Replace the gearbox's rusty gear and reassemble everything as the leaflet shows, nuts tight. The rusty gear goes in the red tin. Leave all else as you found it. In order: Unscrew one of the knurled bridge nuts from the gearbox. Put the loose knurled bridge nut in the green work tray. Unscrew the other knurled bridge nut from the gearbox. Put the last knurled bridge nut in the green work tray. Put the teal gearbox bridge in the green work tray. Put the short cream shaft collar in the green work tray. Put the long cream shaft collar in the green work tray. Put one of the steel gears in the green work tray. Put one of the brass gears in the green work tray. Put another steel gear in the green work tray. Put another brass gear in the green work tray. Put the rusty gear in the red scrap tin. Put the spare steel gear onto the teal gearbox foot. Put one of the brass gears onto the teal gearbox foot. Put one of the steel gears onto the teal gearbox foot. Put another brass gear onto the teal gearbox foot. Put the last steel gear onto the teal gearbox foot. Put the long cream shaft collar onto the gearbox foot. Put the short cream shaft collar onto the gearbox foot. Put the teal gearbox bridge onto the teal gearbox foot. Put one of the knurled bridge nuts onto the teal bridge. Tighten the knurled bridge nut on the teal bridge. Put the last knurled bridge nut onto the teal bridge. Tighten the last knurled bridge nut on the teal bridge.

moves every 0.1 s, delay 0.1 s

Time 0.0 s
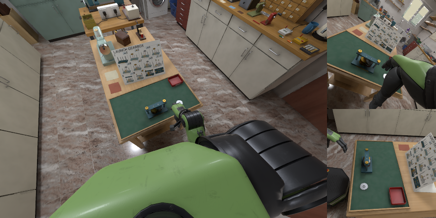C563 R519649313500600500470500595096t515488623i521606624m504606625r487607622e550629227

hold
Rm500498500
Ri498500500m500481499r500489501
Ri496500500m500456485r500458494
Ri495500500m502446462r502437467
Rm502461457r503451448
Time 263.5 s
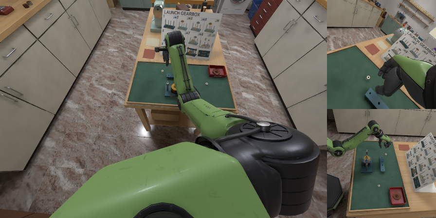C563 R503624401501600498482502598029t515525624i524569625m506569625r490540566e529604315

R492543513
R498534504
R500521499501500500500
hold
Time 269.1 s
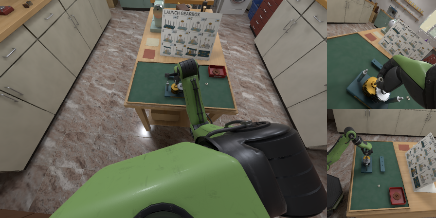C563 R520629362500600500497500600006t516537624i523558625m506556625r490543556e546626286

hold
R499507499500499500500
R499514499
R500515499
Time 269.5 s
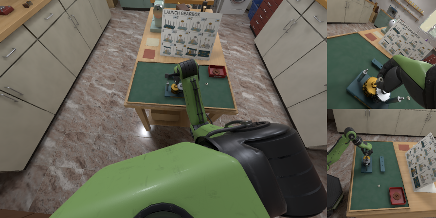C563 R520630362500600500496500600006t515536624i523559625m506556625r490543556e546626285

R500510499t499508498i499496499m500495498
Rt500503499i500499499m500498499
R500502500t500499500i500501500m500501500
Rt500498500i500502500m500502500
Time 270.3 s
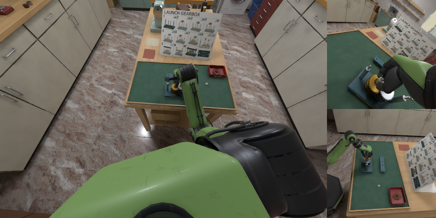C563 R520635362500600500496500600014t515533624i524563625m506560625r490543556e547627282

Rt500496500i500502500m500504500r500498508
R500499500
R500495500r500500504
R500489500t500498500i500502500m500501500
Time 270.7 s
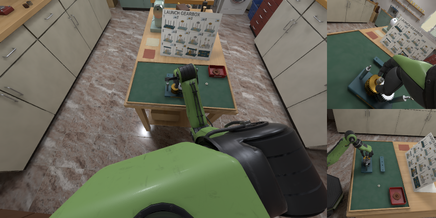C563 R520634362500600500496500600025t515527624i524567625m506567625r490540564e547627283

R500482500500501500500
R502477500500502500500
R512478504500507500500
R525483508500513500500
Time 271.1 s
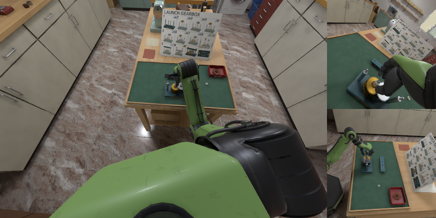C563 R521628362500600500497500600028t515525624i524569625m506568625r490540566e546626287

R542490513500521500500
R554497516500527500500
R561500518500531500500
R562501519500531500500
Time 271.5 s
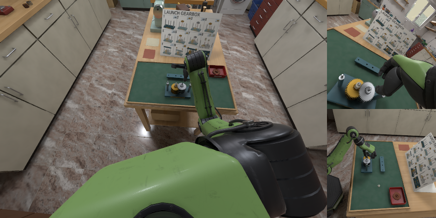C563 R536623367500600500525500597029t515525624i524569625m506568625r490540566e558621293

R562500519500531499500
R562501518500530499500
R560504518501528499500
R555510516501524499500
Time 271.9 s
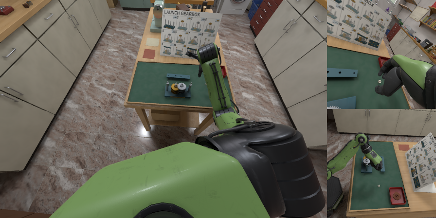C563 R562624376500600499565501576029t515525624i524569625m506568625r490540566e572612298

R538527510
R519543504500502499500
R506544500500497500500
R501533499500495500500
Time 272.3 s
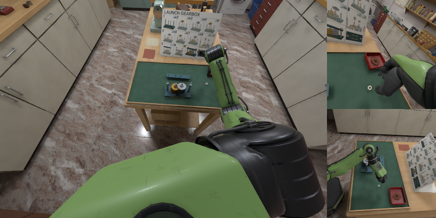C563 R578634381500600500580500561029t515525624i524569625m506568625r490540566e578610298

R500517499
R500506499
hold
R499500500
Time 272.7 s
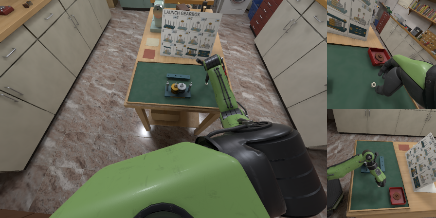C563 R578643381500600500577500564029t515525624i524569625m506568625r490540566e578612295

hold
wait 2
R499508501501498500500t500502500i500499500m500499500
R498517501501495500500t501507499i500497500m500497499r500501499
R499522501500495500500t500502500i500499500m500499500r500501500
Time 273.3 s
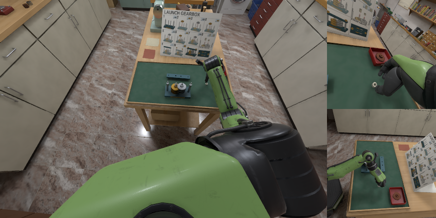C563 R578645381500600500576500566027t515526624i524568625m506568625r490540566e578612294

R500521500500495500500t500506499i500497499m500497499r500500499
R500517500500496500500t499497500i500501500m500501500r500500501
R500511500t500501501i500497501m500497501
R499505500t500501501i500497501m500497501r500500501
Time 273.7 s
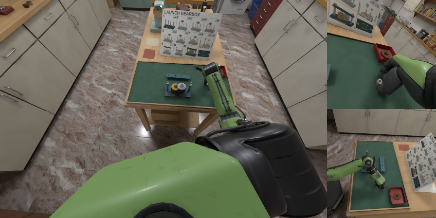C563 R578653381500600500571500570022t515529624i524567625m506566625r490540566e577614291

Rt500503500i500495500m500496500
Rt500505500i500493500m500495500
Rm500495500
Rt500504500i500494500m500495500
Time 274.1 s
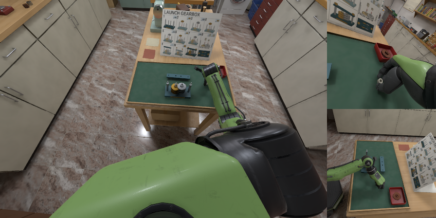C563 R578654381500600500571500570013t515533624i524561626m506561625r490540566e577615291

Rt500504500i500493499m500495500
R500501500t499500500i500492499m500499500
Rt500504499i499497499m500498499
Rt501510496i498497498m500496497r500500498
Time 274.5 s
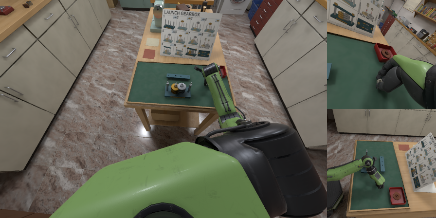C563 R578654381500600500571500570008t515533625i525555626m506558626r490540566e577615291

Rt502515495i498496498m500494497r500500497
R500500500i499494497r500500497
R500497500r500500497
R500492500500501500500r500500497
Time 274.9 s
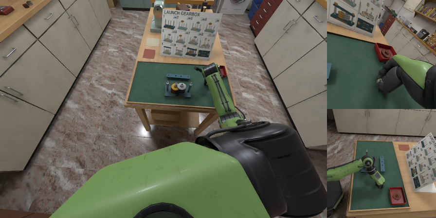C563 R578654381500600500571500570006t515535624i524556625m506557625r490540563e577615291

R500479501500504500500i498494498r500500497
R500466500500507500500
R500455500500508500500r500501497
R498448499500508500500
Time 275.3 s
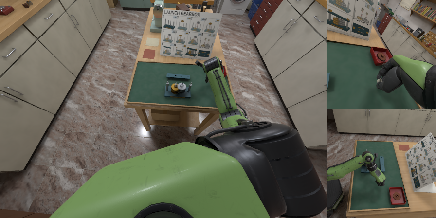C563 R578644381500600500576500565006t515536624i524557625m506557625r490541560e577613294

R488450495500502500500
R475458490500495500500t501512496r500501498
R458475484499484500500
R444491479499475500500
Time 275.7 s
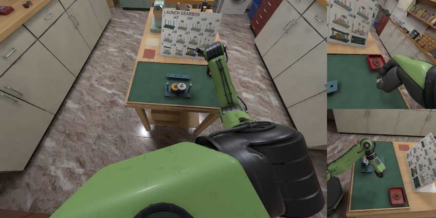C563 R571624378500600501575499566006t515536624i524557625m506557625r490542557e577609299

R437500476499470500500
R436501476500468500500
R437501477500468500500
R441503478499470500500
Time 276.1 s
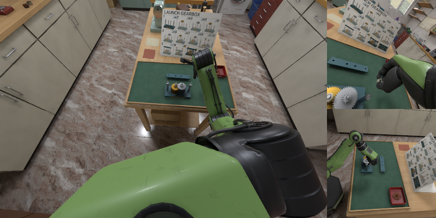C563 R546623368500600501540499592006t515536624i524557625m506557625r490542556e567618294

R457509485499478500500
R474515492500487501500
R488512497500494501500
hold
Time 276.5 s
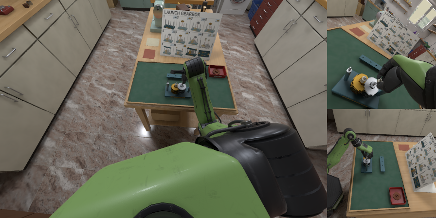C563 R531627362500600500514500599006t515536624i524557626m506557625r490542556e556624287

hold
R499500500
hold
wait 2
R499501499
